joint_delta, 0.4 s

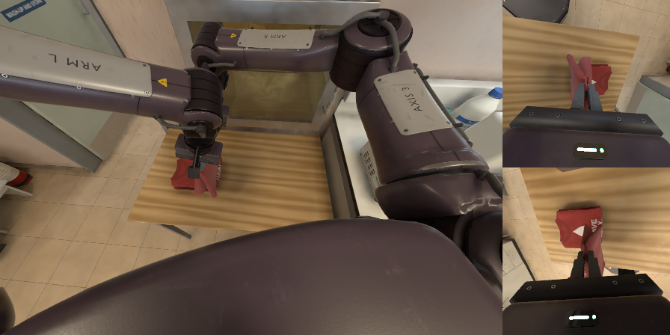R joints 102 14 -104 77 -67 18 -5, 550 22 296, 4 27 -96, -31 -91 -26, 7. L joints 123 8 -119 111 -72 17 166, 422 63 297, 14 24 -96, 32 91 27, 7. Torso joints 785. Base. Camera 118 -22 740, 50 -13 -86, -26 -97 0

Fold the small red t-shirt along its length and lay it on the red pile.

R499499500498501501499499 L499499499497499501499498 B508508501
